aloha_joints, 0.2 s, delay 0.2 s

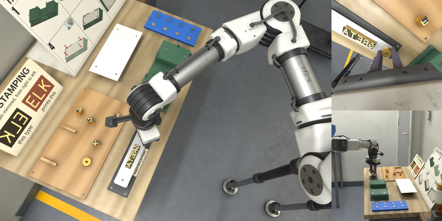R joints 58 98 -99 121 92 -78 -166, 657 11 46, 0 1 -100, 74 -67 0, 25. Torso joints 616. Base. Camera 566 232 771, 8 -41 -91, -91 -40 10
[1.014, 1.707, -1.726, 2.106, 1.613, -1.364, -2.895, 0.23, 0.616, 0.000, 0.000, 0.000]

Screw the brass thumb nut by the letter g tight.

[1.013, 1.709, -1.731, 2.106, 1.609, -1.357, -2.259, 0.00, 0.618, 0.000, 0.000, 0.000]
